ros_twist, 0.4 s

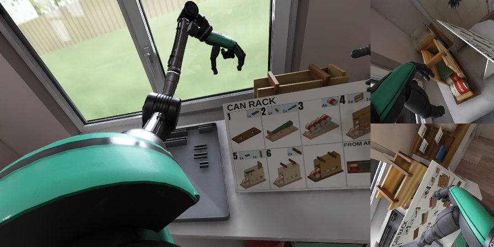R 619 216 341, -39 79 -47, 65 -12 -75, 96, tips 15 -12 123, 21 106 124, 4 106 125, -13 107 122, -28 104 102. L 543 562 327, 5 8 -100, -81 59 0, 70, tips 15 -4 124, 23 -89 125, 7 -89 125, -10 -40 66, -21 -39 59. Base. Head 63 27. Camera 167 82 520, 26 80 -54, 86 -45 -25

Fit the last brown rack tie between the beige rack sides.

right_twist: {linear: {x: 0.000, y: 0.000, z: 0.000}, angular: {x: 0.00, y: 0.00, z: 0.00}}
right_gripper: {position: 0.096}
right_thumb: {thumb_x: 0.000, thumb_y: 0.000, thumb_z: 0.000}
right_index: {index_x: 0.000, index_y: 0.000, index_z: 0.000}
right_middle: {middle_x: 0.000, middle_y: 0.000, middle_z: 0.000}
right_ring: {ring_x: 0.000, ring_y: 0.000, ring_z: 0.000}
right_little: {little_x: 0.000, little_y: 0.000, little_z: 0.000}
left_twist: {linear: {x: -0.012, y: 0.006, z: 0.002}, angular: {x: 0.00, y: 0.00, z: 0.00}}
left_gripper: {position: 0.070}
left_thumb: {thumb_x: 0.000, thumb_y: 0.000, thumb_z: 0.000}
left_index: {index_x: 0.000, index_y: 0.000, index_z: 0.000}
left_middle: {middle_x: 0.000, middle_y: 0.000, middle_z: 0.000}
left_ring: {ring_x: 0.000, ring_y: 0.000, ring_z: 0.000}
left_little: {little_x: 0.000, little_y: 0.000, little_z: 0.000}
cmd_vel: {linear: {x: 0.000, y: 0.000}, angular: {z: 0.000}}
head: {pan: 0.00, tilt: 0.00}
